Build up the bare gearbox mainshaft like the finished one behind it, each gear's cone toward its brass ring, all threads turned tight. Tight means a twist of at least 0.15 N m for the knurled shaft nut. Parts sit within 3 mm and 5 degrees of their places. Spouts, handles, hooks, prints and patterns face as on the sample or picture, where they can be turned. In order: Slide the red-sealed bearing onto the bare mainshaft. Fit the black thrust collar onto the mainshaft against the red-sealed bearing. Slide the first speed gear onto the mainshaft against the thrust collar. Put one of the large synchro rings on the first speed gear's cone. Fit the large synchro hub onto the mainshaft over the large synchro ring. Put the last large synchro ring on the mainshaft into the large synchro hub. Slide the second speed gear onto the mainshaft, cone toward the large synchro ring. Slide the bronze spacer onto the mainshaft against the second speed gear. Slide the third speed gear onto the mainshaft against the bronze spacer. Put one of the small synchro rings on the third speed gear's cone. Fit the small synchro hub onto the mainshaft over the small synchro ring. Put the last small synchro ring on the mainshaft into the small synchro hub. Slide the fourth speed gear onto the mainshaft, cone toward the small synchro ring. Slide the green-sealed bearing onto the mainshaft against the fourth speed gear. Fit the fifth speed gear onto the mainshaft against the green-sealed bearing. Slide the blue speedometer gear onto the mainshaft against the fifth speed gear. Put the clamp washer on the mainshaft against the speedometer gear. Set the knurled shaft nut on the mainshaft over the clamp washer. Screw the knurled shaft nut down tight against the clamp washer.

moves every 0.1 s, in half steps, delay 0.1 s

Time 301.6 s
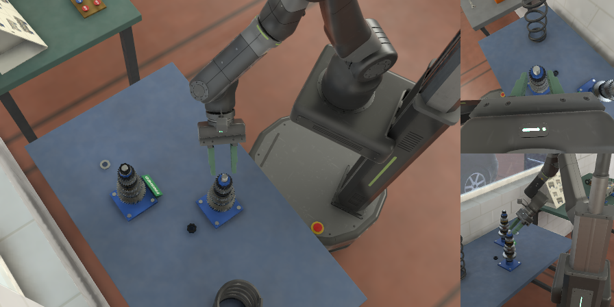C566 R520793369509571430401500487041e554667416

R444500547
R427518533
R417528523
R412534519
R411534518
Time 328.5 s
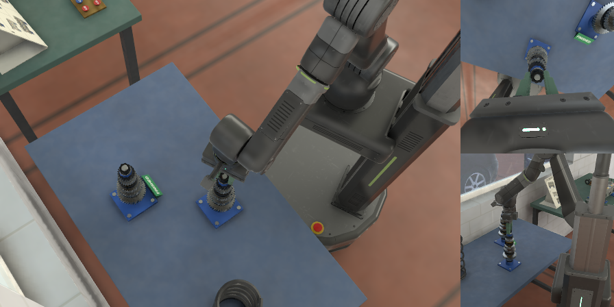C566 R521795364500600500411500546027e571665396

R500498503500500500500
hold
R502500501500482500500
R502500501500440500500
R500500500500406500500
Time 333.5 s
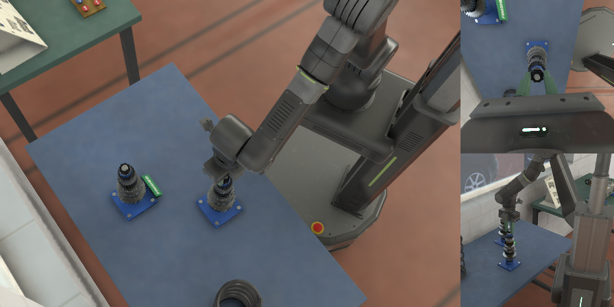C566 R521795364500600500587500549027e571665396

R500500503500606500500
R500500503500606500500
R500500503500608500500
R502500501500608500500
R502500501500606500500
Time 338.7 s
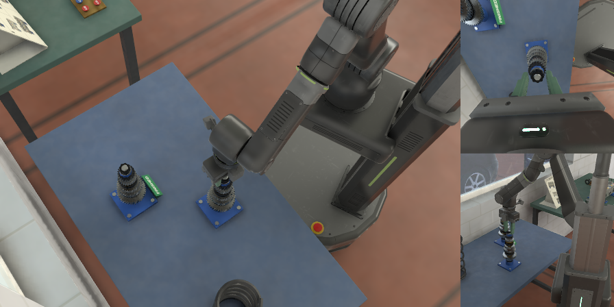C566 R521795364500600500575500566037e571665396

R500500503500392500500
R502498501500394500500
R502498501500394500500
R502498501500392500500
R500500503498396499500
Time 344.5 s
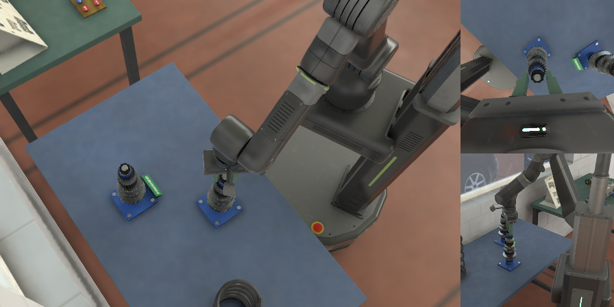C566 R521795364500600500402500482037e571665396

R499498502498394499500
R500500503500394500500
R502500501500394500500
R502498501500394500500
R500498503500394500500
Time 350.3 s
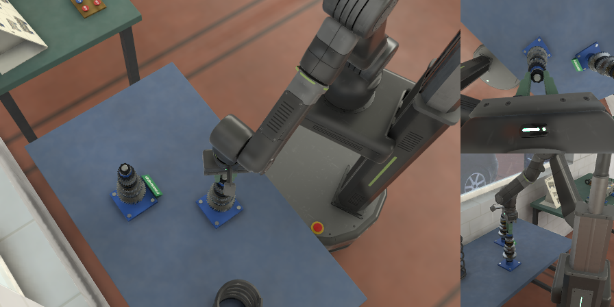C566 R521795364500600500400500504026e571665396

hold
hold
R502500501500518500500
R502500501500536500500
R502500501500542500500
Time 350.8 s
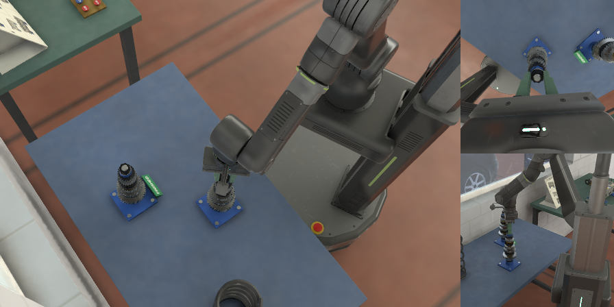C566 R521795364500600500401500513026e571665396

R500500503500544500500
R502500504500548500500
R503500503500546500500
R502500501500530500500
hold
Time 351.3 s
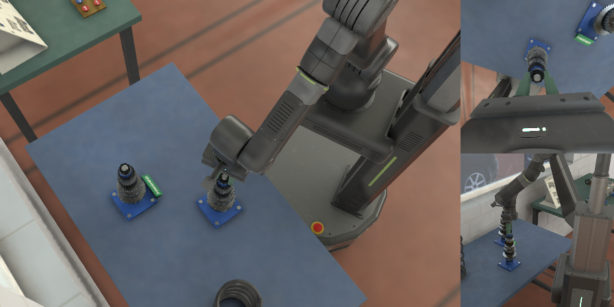C566 R521795364500600500412500547027e571665396

hold
R502498501500504500523
hold
hold
hold
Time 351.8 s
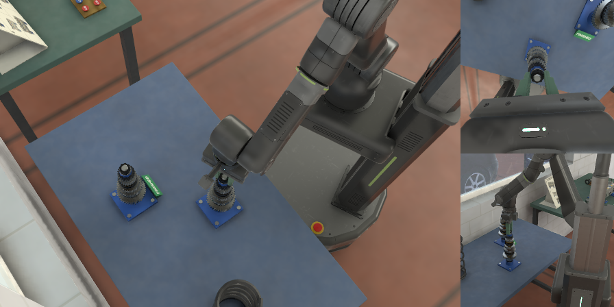C566 R521795364500600500414500551037e571665396

hold
R500488503
R500474503
R500452503
R502434501
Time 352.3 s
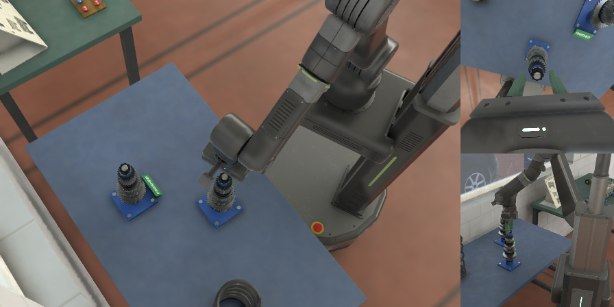C566 R521793364500600500415500552050e572664397

R502424501
R500426500
R500446500
R500468500
R500486503
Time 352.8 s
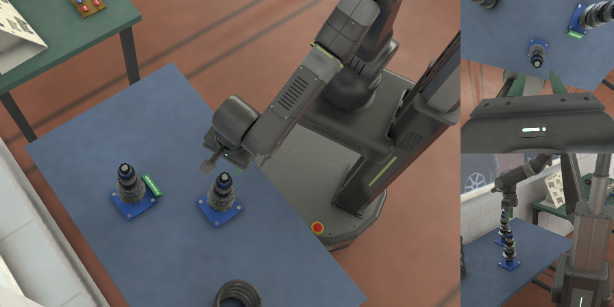C566 R521775364500600500415500552050e580658406

hold
hold
hold
hold
hold
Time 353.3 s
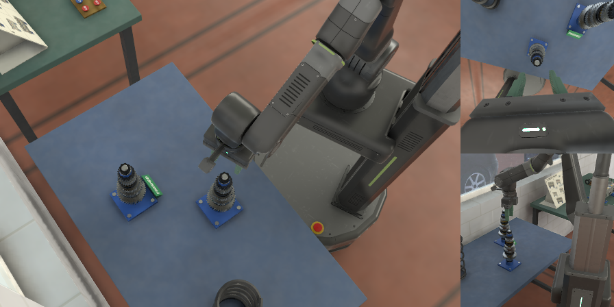C566 R521773364500600500415500552050e581658407

hold
hold
hold
hold
hold
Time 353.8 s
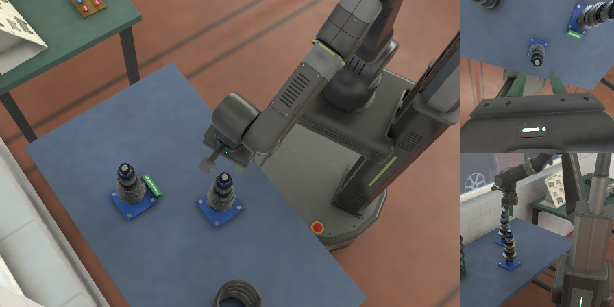C566 R521773364500600500415500552050e581658407

done
